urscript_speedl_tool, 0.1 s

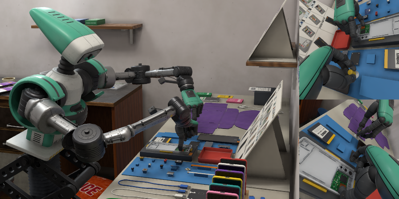R 116 576 1525, 4 99 12, 29 -13 95, 44, tips 15 6 119, 15 86 120, 6 43 74, -10 41 66, -21 39 59. L 151 541 1675, 0 100 0, -30 0 95, 4, tips 15 -36 125, 25 -55 126, 6 -56 125, -10 -43 56, -22 -41 51. Base. Camera 614, 0 25 97, 100 2 0

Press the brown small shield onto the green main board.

speedl(in_tool([0.000, 0.000, 0.000, 0.00, 0.00, 0.00]), a=5) # right
rq_move(143) # right
set_thumb([0.000, 0.000, 0.000]) # right
set_index([0.000, 0.000, 0.000]) # right
set_middle([0.000, 0.000, 0.000]) # right
set_ring([0.000, 0.000, 0.000]) # right
set_little([0.000, 0.000, 0.000]) # right
speedl(in_tool([0.000, 0.000, 0.000, 0.00, 0.00, 0.00]), a=5) # left
rq_move(255) # left
set_thumb([0.000, 0.000, 0.000]) # left
set_index([0.000, 0.000, 0.000]) # left
set_middle([0.000, 0.000, 0.000]) # left
set_ring([0.000, 0.000, 0.000]) # left
set_little([0.000, 0.000, 0.000]) # left
set_base([0.000, 0.000, 0.00])
